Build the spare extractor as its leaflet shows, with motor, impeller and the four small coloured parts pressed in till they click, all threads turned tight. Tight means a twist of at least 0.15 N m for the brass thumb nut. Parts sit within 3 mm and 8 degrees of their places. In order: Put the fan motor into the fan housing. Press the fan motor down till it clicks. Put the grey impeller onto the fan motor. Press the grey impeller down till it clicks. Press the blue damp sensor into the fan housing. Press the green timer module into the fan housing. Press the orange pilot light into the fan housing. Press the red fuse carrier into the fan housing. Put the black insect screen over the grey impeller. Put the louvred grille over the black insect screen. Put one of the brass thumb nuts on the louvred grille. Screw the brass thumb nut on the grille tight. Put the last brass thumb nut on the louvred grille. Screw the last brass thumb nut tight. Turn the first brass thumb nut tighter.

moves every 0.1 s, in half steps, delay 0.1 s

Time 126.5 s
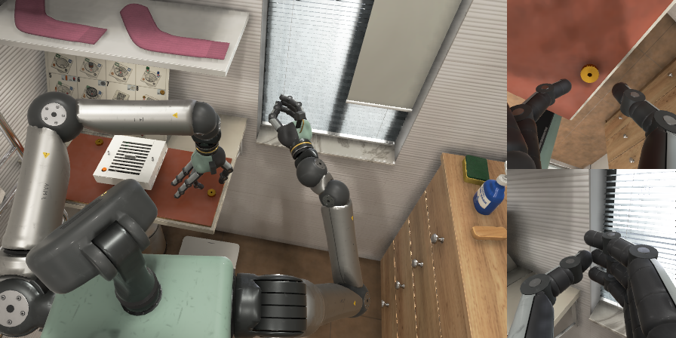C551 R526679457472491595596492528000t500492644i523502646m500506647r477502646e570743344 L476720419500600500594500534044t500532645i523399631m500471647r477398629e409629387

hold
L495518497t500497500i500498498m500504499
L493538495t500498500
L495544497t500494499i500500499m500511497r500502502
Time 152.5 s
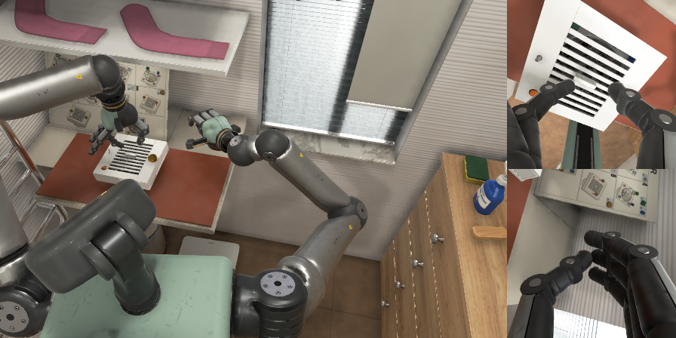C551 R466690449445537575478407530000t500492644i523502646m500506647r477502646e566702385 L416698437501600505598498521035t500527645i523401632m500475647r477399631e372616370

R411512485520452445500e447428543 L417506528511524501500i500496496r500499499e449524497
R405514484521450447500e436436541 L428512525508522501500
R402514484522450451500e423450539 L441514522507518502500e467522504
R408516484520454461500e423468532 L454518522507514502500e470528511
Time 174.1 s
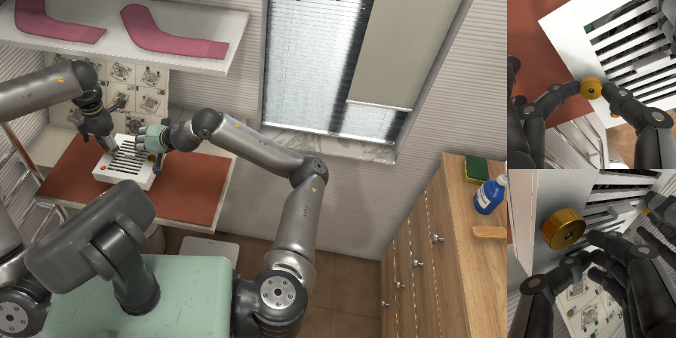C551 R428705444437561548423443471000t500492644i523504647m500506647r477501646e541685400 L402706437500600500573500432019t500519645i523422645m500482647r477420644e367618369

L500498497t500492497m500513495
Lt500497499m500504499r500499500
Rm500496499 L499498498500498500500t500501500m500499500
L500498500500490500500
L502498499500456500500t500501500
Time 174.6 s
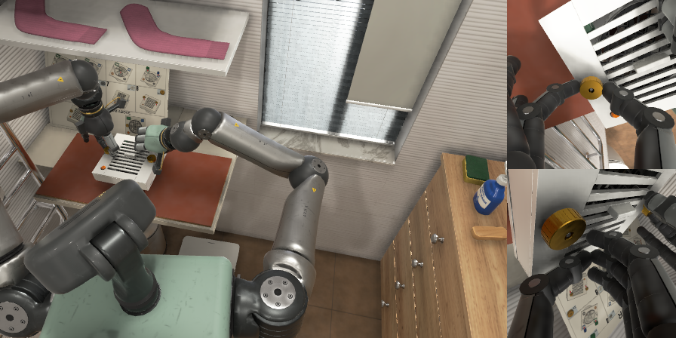C551 R428705444437561548423443471000t500492644i523504647m500506647r477501646e541685400 L402706437500600500576500435023t500521645i523422645m500481647r477420644e367618369

L500498497500420500500t500501500m500499500
L499500498500402500500t500503500i500498499m500497500r500499499
L499500498500400500500t500505500i500491496m500495500r500492495
R500512497 L500500497500398500500t500505499i500487493m500496499r500486492
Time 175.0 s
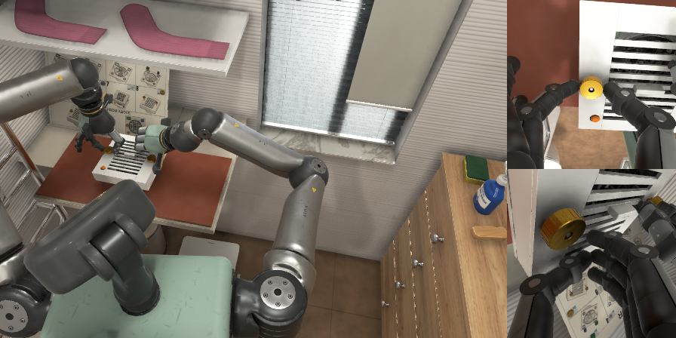C551 R428705444437561548423443471000t500492644i523504647m500506648r477501646e541685400 L402705437500600500599500487026t500522645i523421644m500479647r477420644e365621371

L500500497502398499500t500503500i500483490r500486492
R497510497 L502500499502398499500i500485490r500488492e503502503
R497510497 L500498500500400500500i500488491r500490492
L502496499500398500500r500492494e507498502
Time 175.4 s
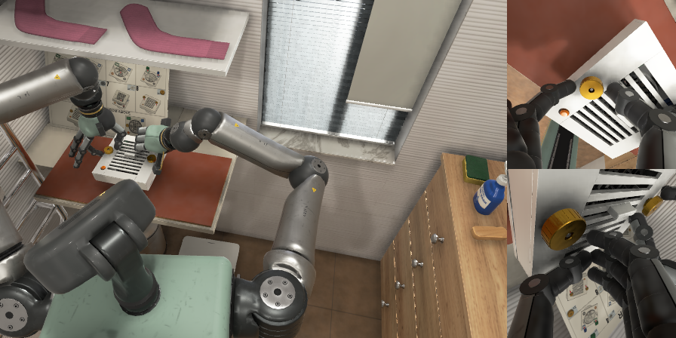C551 R428705444437561548423443471000t500492644i523504647m500506648r477501646e541686400 L402706437500600500580500559033t500526645i523403634m500476646r477405635e363623373

L500500497500398500500i500496497e504498502
L500498497500398500500i500498498r500497498e503502503
L500500500502400499500e503502503
L500500500502398499500
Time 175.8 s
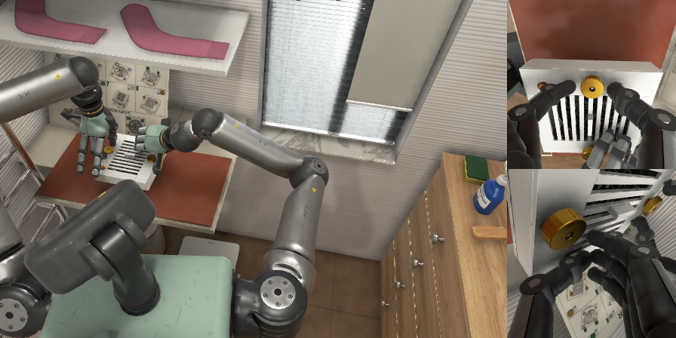C551 R428705444437561549423443471000t500492644i523504647m500506648r477501646e541686400 L402705437500600500516500599033t500526645i523398630m500475646r477398629e363623373

L500498497500398500500e505498503
L499498498499398498500e507498502
L502498499500406500500r500499499e504500502
L500500497500442500500
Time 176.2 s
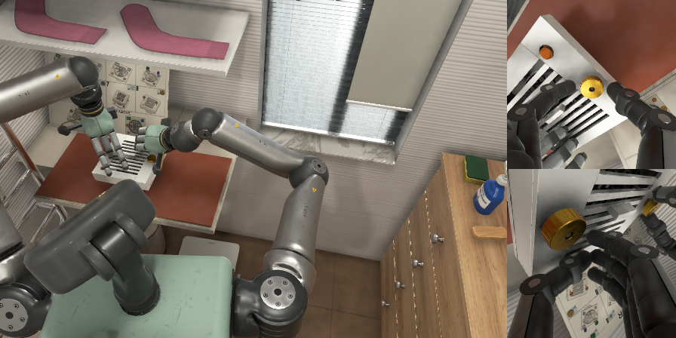C551 R428705444437561549423443471000t500492644i523505647m500506648r477501646e541686400 L402705437500600500443500582033t500526645i523398629m500475646r477398630e363623373

L499500498500480500500
hold
hold
L500498500t500497500m500501501
L501498502500502500500t500494500m500504501
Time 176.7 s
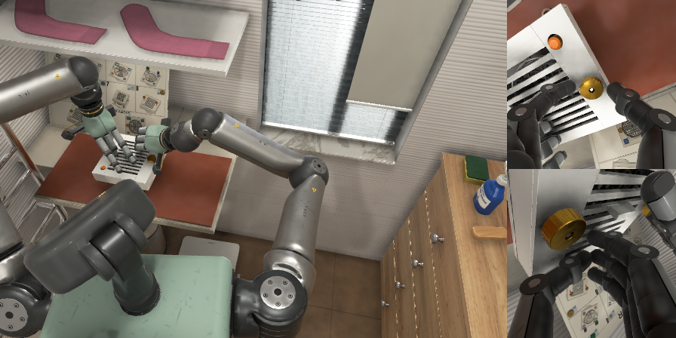C551 R428705444437561548423443471000t500492644i523504647m500506648r477501646e541686400 L401706437500600500430500571033t500526645i523398629m500475646r477399630e363623373

Lm500505500
Lt500494500m500506500
L499498498500502500500t500494500m500506500
Lt500497500m500506500
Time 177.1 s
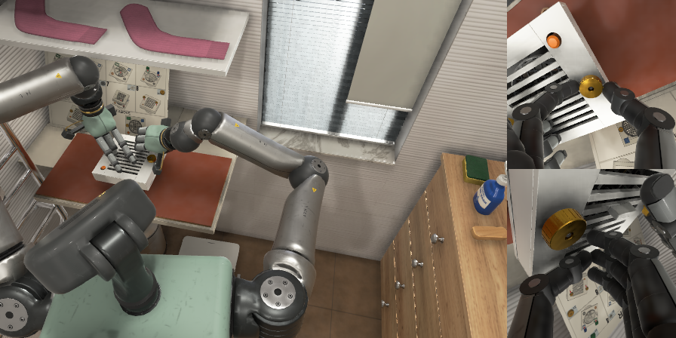C551 R428705444437561548423443471000t500492644i523504647m500506648r477501646e541686400 L402705437500600500430500572023t500520645i523398629m500480647r477399630e363623373

Lt500497499i500500501m500505498r500499499
L500500497500508500500t500493497i500503503m500512495r500501501
L500500497500544500500t500489495i500506505m500517492r500505504
L500500500500582500500i500506505r500507506e514486492
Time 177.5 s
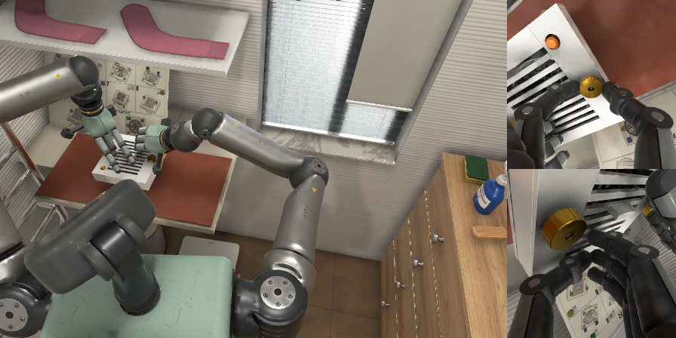C551 R428705444437561548423443471000t500492644i523504647m500506648r477501646e541686400 L402705437500600500442500581020t500519645i523400631m500482647r477400632e363623373

L500498500500598500500t500488496i500506505m500517494r500507506
L499498498500600500500i500506505r500506505
L499498498500602500500t500489496i500507505r500506504e507494499
L499498498501600502500i500507505m500518493
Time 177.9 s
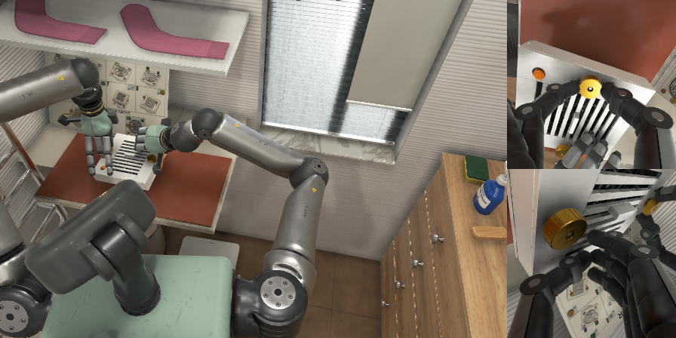C551 R428705444437561548423443471000t500492644i523505647m500506648r477501646e541686400 L402706437500600499504501600020t500518645i523406636m500481647r477408638e366620371

L499498498501600502500i500507504e501502504
L500498500500600500500i500506504r500504502
L500498500500600500500i500505503r500505503e501504504
L500498497500602500500i500505503r500505503
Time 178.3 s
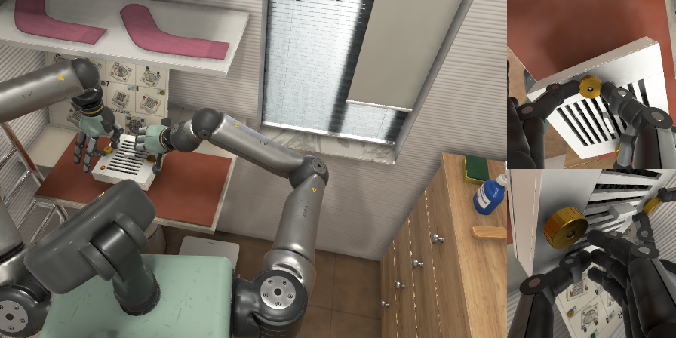C551 R428705444437561548423443471000t500492644i523505647m500506648r477501646e541686400 L402706437500600500572500569020t500518645i523414641m500481647r477413641e366620371

L500498497500600500500i500502501r500505503e501504504
L502498499500602500500
L500498500500600500500i500501500r500502501e499504506
L502498499500600500500
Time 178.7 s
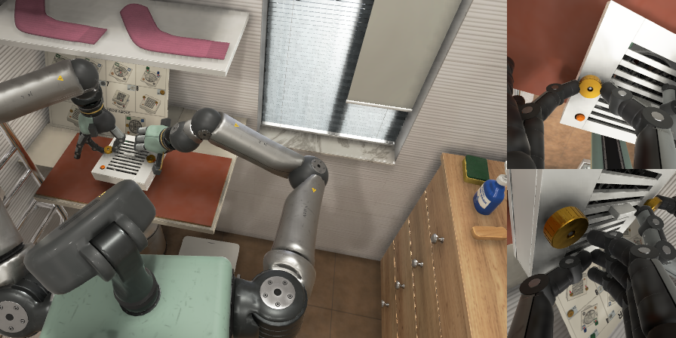C551 R428705444437561548423443471000t500492644i523505647m500506648r477501646e541686400 L402706437500600500600500500019t500518645i523417643m500481647r477418644e366620370

L502498499500602500500i500502501
L502498499500596500500i500503501r500501500
L502498499500560500500
L503498497500520500500
